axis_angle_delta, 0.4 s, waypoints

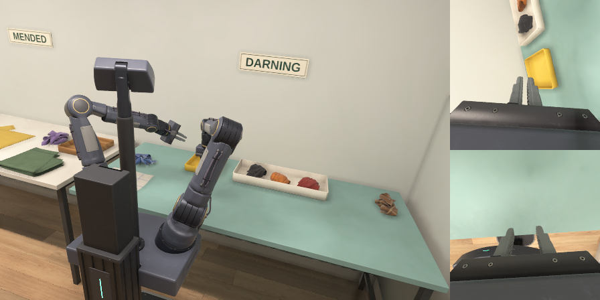R 379 -157 221, 1 0 -100, 0 -100 0, 40. L 515 31 303, 74 -43 -52, -43 30 -85, 8. Base. Camera -791 -537 861, 89 23 -40, 28 -96 8

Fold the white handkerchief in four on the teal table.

right position: -0.1 0.0 0.0; rotation: 0.26 -0.16 -0.95 0.4
left position: -2.0 -0.2 0.8; rotation: -0.67 0.50 0.55 57.6; gripper: 0.9
base: 0.0 0.0 0.0
